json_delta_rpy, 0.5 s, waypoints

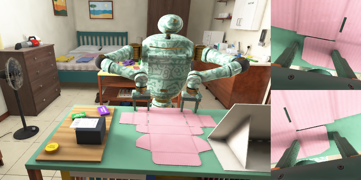R 453 -152 814, 1 5 -100, 6 -100 -5, 74. L 434 140 814, 1 -3 -100, 5 -100 3, 74. Base. Camera 1405 -90 1325, -92 -10 -37, -11 99 1

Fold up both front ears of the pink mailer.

{"right": {"position": {"x": -1.2, "y": 9.8, "z": -0.8}, "rotation": {"roll": 0.8, "pitch": 0.2, "yaw": 0.0}}, "left": {"position": {"x": -0.3, "y": -9.1, "z": -0.5}, "rotation": {"roll": -1.2, "pitch": 0.2, "yaw": 0.1}}, "base": {"forward": 0.0, "left": -0.1, "turn_left": 0.0}}
